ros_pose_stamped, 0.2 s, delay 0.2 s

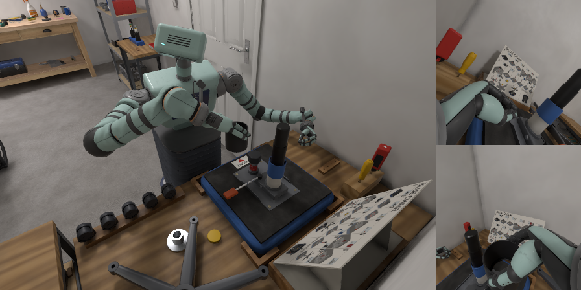R 569 -24 432, -19 67 -71, 96 27 0, 68, tips 12 -1 104, 18 81 107, 3 77 106. L 515 360 187, 17 -98 -9, -99 -17 0, 0, tips 12 -34 104, 18 -42 105, 4 -41 105. Base. Camera 1040 -335 839, -68 36 -64, 49 87 -3
right_pose: {position: {x: 0.5689, y: -0.0238, z: 0.4319}, orientation: {x: -0.558, y: -0.739, z: -0.229, w: 0.300}}
right_gripper: {position: 0.0677}
right_thumb: {thumb_x: 0.0123, thumb_y: -0.0010, thumb_z: 0.1045}
right_index: {index_x: 0.0179, index_y: 0.0814, index_z: 0.1066}
right_middle: {middle_x: 0.0031, middle_y: 0.0772, middle_z: 0.1056}
left_pose: {position: {x: 0.5147, y: 0.3598, z: 0.1872}, orientation: {x: 0.563, y: -0.476, z: 0.516, w: 0.437}}
left_gripper: {position: 0.0000}
left_thumb: {thumb_x: 0.0121, thumb_y: -0.0344, thumb_z: 0.1037}
left_index: {index_x: 0.0178, index_y: -0.0418, index_z: 0.1052}
left_middle: {middle_x: 0.0039, middle_y: -0.0412, middle_z: 0.1047}
base: {forward: 0.0000, left: 0.0000, turn_left: 0.000}

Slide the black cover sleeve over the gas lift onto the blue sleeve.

right_pose: {position: {x: 0.5832, y: 0.0723, z: 0.4546}, orientation: {x: -0.550, y: -0.744, z: -0.218, w: 0.311}}
right_gripper: {position: 0.0527}
right_thumb: {thumb_x: 0.0128, thumb_y: 0.0064, thumb_z: 0.1058}
right_index: {index_x: 0.0178, index_y: 0.0804, index_z: 0.1068}
right_middle: {middle_x: 0.0034, middle_y: 0.0712, middle_z: 0.1053}
left_pose: {position: {x: 0.5147, y: 0.3600, z: 0.1871}, orientation: {x: 0.563, y: -0.475, z: 0.516, w: 0.437}}
left_thumb: {thumb_x: 0.0128, thumb_y: -0.0369, thumb_z: 0.1032}
left_index: {index_x: 0.0173, index_y: -0.0397, index_z: 0.1041}
left_middle: {middle_x: 0.0033, middle_y: -0.0402, middle_z: 0.1049}
base: {forward: -0.0002, left: 0.0000, turn_left: 0.000}
